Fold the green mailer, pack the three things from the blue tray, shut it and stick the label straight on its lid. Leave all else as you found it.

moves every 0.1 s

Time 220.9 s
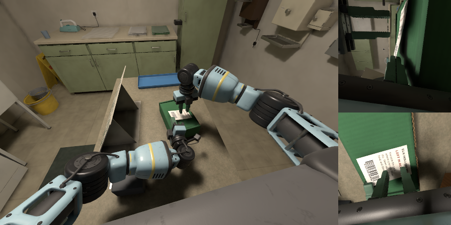C546 R520620365500600500595500531026e577568314 L504623354484510598482597487000e446590276 E486546

R500518500 L500500499
R501515500
R501510500
R501509500 L501497500500500500514
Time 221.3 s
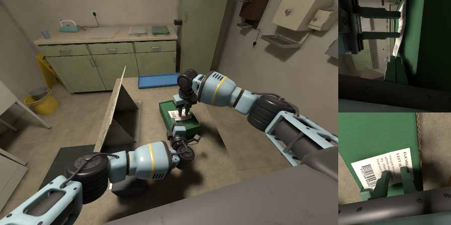C546 R520626365499600500595501532027e577570313 L504624354483511598481597486000e446590276 E486546

R502509500 L501494500
L501491500
L500496495e497497502
L500497490e496498502
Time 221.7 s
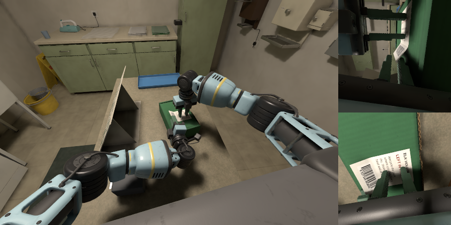C546 R520627365499600499595501532027e577571313 L505622354484511598481597486014e445589277 E486546

Re500498501 L502498484
L503497481
L505487473
R502504501 L505478467
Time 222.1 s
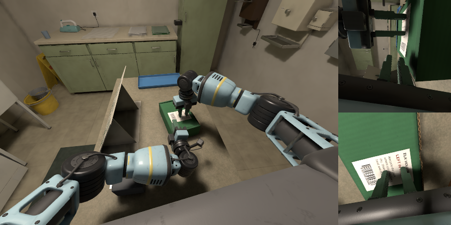C546 R520627365499600500595501532027e577570314 L506619344484511598482597486014e443589277 E486546

R502498501 L501473470
R500493501 L497473476
R491489498501500499500 L494473479e490490506
R480490493 L494473478
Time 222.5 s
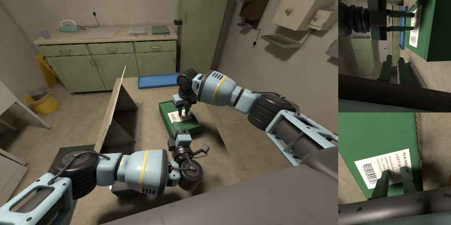C546 R519625365500600500595500532026e576569314 L505607332484511598482597486014e438587278 E486546

R476497491 L494474478
R477504492 L494476480
R487508496 L497485488
R496510499 L499495496
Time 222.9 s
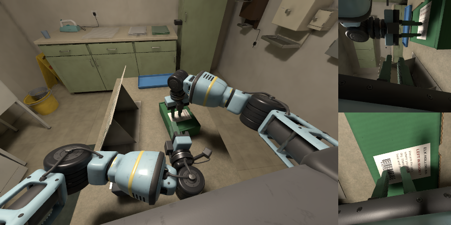C546 R510626362500600500595499532026e571570314 L503598324484511598482597486014e436584279 E486546

R500508500
R500506500
hold
hold
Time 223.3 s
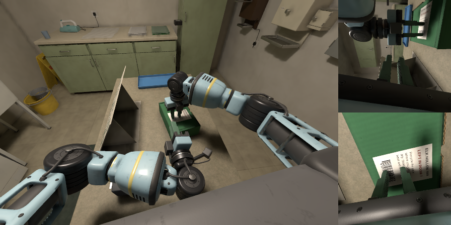C546 R510627362500600501595500532026e570571314 L503598324483510598482597487014e436584279 E486546

hold
R500494500
R501482500
R506472500
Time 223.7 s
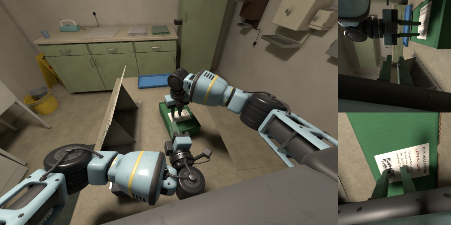C546 R510622362500600500595500532026e571569314 L503597324483510598482597487014e436584279 E486546

R513471499e515485502
R527471498e526484500
R540469498
R546468498
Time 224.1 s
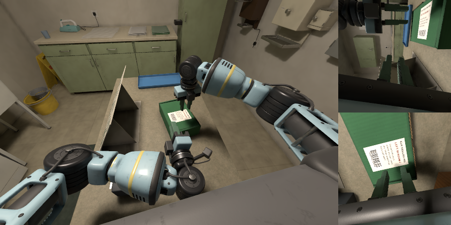C546 R524609361500600501595500531026e582563314 L503598324483510598482597487014e436584279 E486546

R549468498
R549468498
R545470498
R528482499
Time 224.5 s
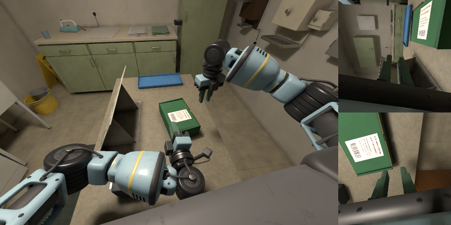C546 R543595360500600501595500531026e598558310 L503598324483510598482597487014e436584279 E486546

R509495499
hold
hold
hold
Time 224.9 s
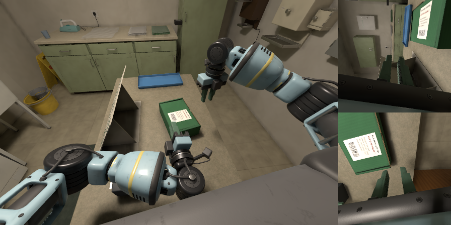C546 R544595360500600500595500532026e599557309 L503598324483510598482597487014e436584279 E486546

hold
hold
hold
hold
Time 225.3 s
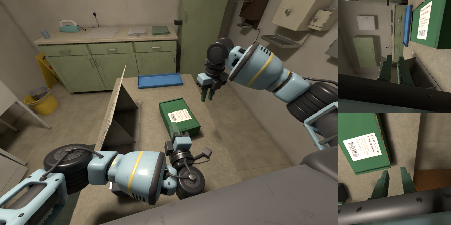C546 R544595360500600500595500532026e599557309 L503598324483510598482597487014e436584279 E486546

hold
hold
hold
hold
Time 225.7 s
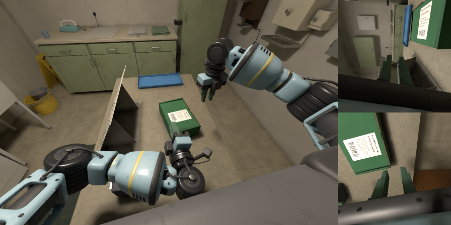C546 R544595360500600500595500532026e599557309 L503598324483510598482597487014e436584279 E486546

done
